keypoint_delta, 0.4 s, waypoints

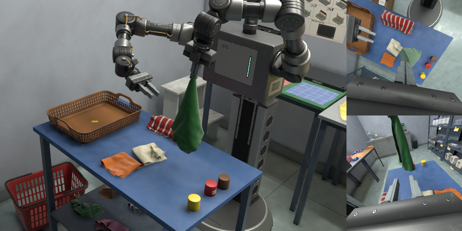R -37 693 1500, 69 30 -66, -69 0 -73, 28. L 115 545 1364, -13 98 17, 83 20 -53, 2. Base. Camera 947, 3 47 88, 100 -7 0

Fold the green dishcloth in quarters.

R514503491504500504496500495 L500500500496499502504501498 B500500500
